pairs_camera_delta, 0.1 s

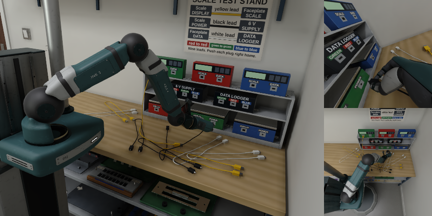R 228 80 1176, 30 4 95, 87 40 -29, 3, tips 16 34 124, 16 60 126, 7 45 63. Base. Camera 584, 5 -93 -37

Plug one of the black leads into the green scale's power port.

position x=+12 y=+13 z=+23 rotation rx=+0.3 ry=-0.4 rz=+0.3 grip=-3 thumb thumb_x=+1 thumb_y=+13 thumb_z=-4 index index_x=+2 index_y=-14 index_z=-5 middle middle_x=+0 middle_y=+0 middle_z=+0 | base forward=+0 left=+0 turn_left=+0.0
